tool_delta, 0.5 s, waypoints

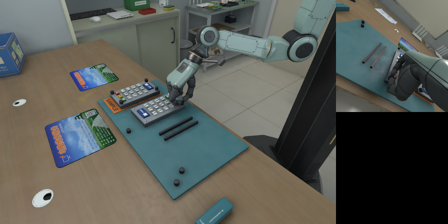R 42 482 668, 0 100 0, -84 0 -54, 0, tips 22 42 129, 25 69 131, 8 53 80, -13 49 72. Base. Camera 522, -2 62 78, 100 2 0

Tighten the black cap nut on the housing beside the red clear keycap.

R500498501498499562501t501507497i501493497m500501496r500501496 B500500500
